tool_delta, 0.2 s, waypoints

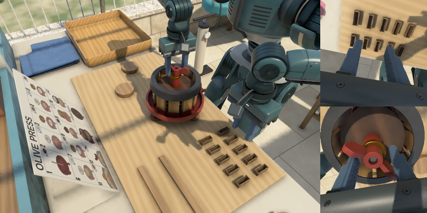R 49 481 650, -1 100 -1, -92 -1 -38, 48. L 209 470 374, 1 100 0, -50 1 86, 36. Base. Camera 694, -1 71 70, 100 1 0

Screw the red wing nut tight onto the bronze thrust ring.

R495498480500500500500 L500499501 B499500500
